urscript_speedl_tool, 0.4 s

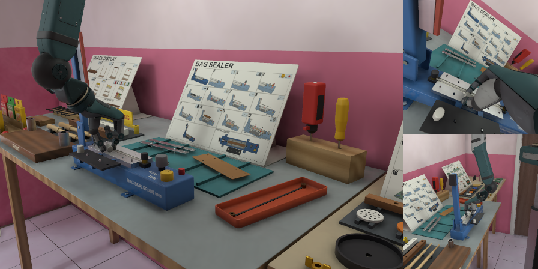R -237 256 841, -7 98 18, 83 -4 55, 4, tips 15 33 124, 15 60 126, 7 44 68. Base. Camera 1138, 0 26 96, 100 1 0

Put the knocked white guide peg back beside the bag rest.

speedl(in_tool([-0.002, -0.001, 0.001, -0.12, 0.40, 0.45]), a=5)
rq_move(255)
set_thumb([0.000, 0.000, 0.000])
set_index([0.000, 0.000, 0.000])
set_middle([0.000, 0.000, 0.000])
set_base([0.000, 0.000, 0.000])
